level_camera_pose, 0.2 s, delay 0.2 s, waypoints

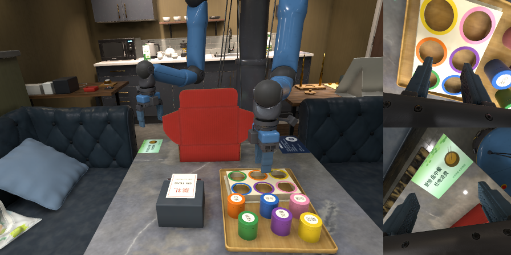R -196 354 987, 0 100 0, 67 0 74, 94. L 200 387 635, 0 100 0, 8 0 -100, 46. Base. Camera 1226, -2 37 93, 100 5 0
R451589497500600500567500574094 L550597409500600500508500400046 B500500500

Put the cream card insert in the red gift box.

R451589497500600500568500574094 L550599409500600500502500400046 B500500501
